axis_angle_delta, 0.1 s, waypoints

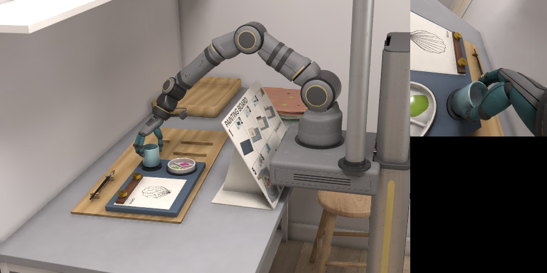R 596 74 88, 0 0 -100, 67 74 0, 51, tips 13 8 105, 20 71 105, 6 71 106. Base. Camera -179 1725 885, 31 -87 -38, -95 -32 -4

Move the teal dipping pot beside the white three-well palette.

position: 0.0 -0.1 -0.3; rotation: -0.10 0.65 -0.75 0.3; gripper: 3.6; thumb: 0.1 1.0 -0.1; index: 0.0 -0.5 0.0; middle: 0.0 -0.5 -0.1
base: 0.0 0.1 0.0
